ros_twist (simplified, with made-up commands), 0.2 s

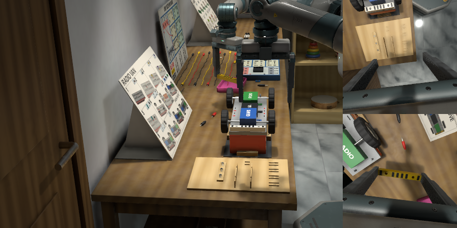R 539 -178 150, 1 0 -100, 64 -77 1, 115. L 489 419 267, 0 0 -100, -99 17 0, 124. Base. Camera 718 1789 760, 3 -93 -36, -100 -1 -6

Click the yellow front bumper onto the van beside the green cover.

right_twist: {linear: {x: -0.154, y: 0.172, z: 0.042}, angular: {x: -0.03, y: -0.01, z: 1.39}}
right_gripper: {position: 0.105}
left_twist: {linear: {x: 0.000, y: 0.000, z: 0.000}, angular: {x: 0.00, y: 0.00, z: 0.00}}
left_gripper: {position: 0.124}
cmd_vel: {linear: {x: 0.000, y: 0.000}, angular: {z: 0.00}}
